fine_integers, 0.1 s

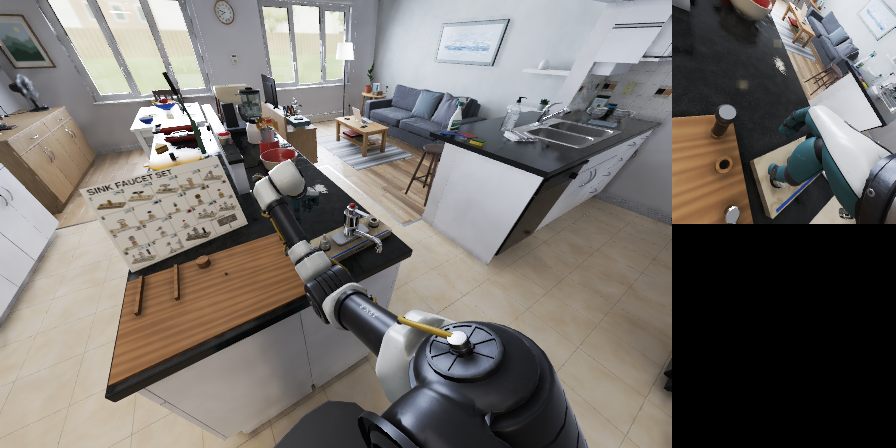R 603 -399 159, -1 0 -100, 56 -83 -1, 52, tips 15 13 124, 24 80 125, 6 81 125, -10 40 66, -21 39 59. Base. Head -42 38. Camera 59 -61 624, 58 -52 -63, -67 -74 0
60294,-39859,15930,-29986,-9243,82,5190,1502,1334,12418,2376,7991,12520,598,8055,12534,-1003,4024,6588,-2111,3885,5948,0,0,0,-7331,6709

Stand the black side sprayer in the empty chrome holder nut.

65124,-37552,16368,-28795,-12588,-30,5209,1510,1318,12419,2375,8011,12521,595,8061,12530,-1008,4021,6572,-2079,3879,5955,2,3,-1,-7327,6710
